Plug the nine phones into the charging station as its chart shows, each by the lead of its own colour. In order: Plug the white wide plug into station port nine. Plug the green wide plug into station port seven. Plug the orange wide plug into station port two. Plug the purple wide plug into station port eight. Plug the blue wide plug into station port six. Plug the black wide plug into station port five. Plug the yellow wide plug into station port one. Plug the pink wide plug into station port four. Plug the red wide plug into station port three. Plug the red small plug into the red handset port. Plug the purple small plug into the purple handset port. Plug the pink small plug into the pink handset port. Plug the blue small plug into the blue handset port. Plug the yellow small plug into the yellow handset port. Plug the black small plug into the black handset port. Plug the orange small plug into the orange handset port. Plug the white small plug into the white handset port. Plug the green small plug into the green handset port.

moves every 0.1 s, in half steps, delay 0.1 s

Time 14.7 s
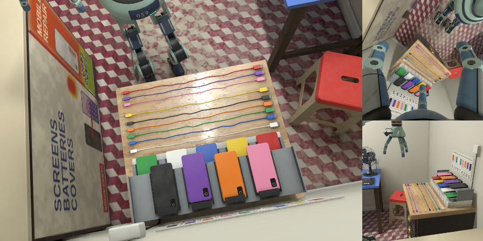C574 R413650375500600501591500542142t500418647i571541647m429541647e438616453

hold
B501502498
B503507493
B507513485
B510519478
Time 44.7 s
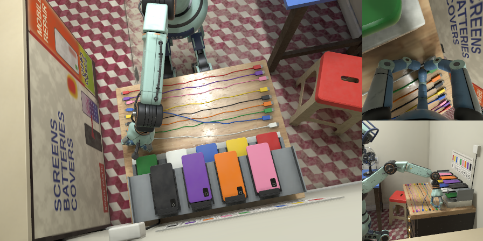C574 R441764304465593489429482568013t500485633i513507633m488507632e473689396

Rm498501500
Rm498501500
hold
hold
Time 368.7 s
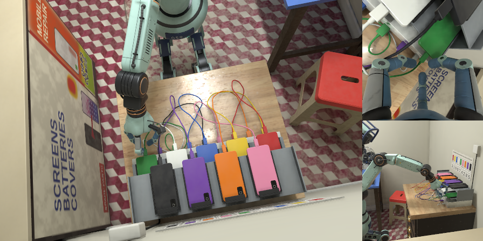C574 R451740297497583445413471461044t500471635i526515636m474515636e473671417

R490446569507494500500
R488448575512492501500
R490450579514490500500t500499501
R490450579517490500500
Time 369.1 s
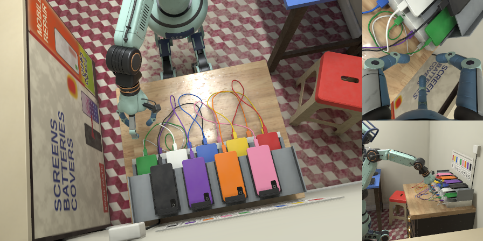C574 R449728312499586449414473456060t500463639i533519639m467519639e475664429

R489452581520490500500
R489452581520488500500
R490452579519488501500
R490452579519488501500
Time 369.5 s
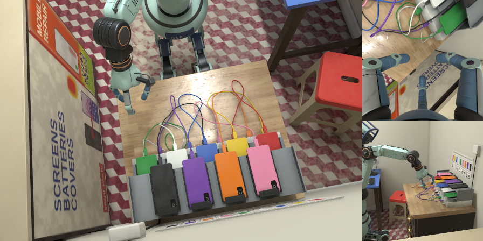C574 R447717330503592460419479446060t500462640i533519639m467519639e477661438

R493460569517490500500
R493470551514492500500
R496484527
R500496507
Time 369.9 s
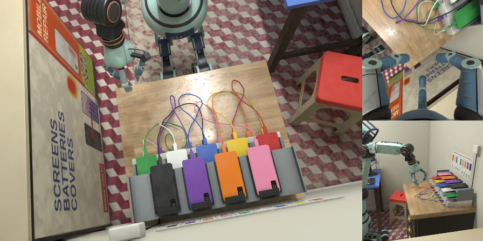C574 R445709344505595470423484439060t500462640i533519639m467519639e478659442

hold
R500500500
hold
hold
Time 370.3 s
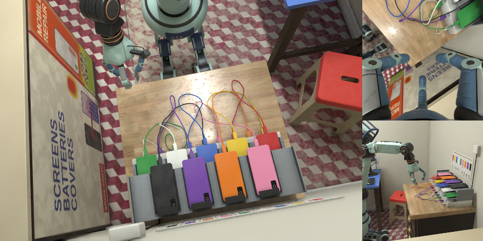C574 R446709344505596471423485439060t500462640i533519639m467519639e478659442

hold
hold
hold
hold
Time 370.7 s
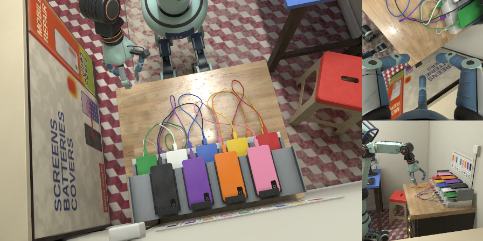C574 R446709344505596471422485439060t500462640i533519639m467519639e478659442

hold
hold
hold
hold
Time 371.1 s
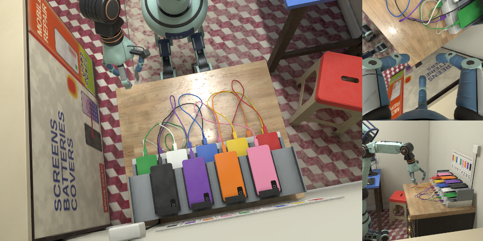C574 R446709344505596471422485439060t500462640i533519639m467519639e478659442

done
